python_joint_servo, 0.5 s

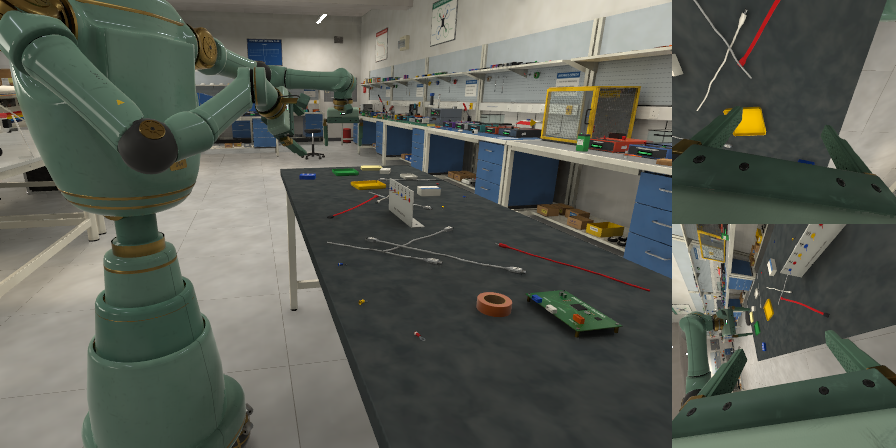R joints 51 4 -67 105 63 -65 -89, 374 202 270, 16 84 -51, 25 -53 -81, 110. L joints 8 80 -5 79 105 -105 130, 351 656 199, -3 14 -99, -96 -28 -1, 110. Torso joints 401. Base. Camera 803 -821 354, -30 91 -29, 95 31 0
right.servo_j([0.892, 0.076, -1.163, 1.839, 1.104, -1.128, -1.553])
right.gripper.move(0.110)
left.servo_j([0.134, 1.396, -0.084, 1.378, 1.841, -1.840, 2.265])
left.gripper.move(0.110)
torso.move(0.401)
base.move(0.000, 0.000, 0.000)

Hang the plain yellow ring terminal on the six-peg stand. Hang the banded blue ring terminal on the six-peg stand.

right.servo_j([0.897, 0.032, -1.177, 1.717, 1.470, -1.800, -1.634])
left.servo_j([0.131, 1.399, -0.082, 1.379, 1.843, -1.839, 2.265])
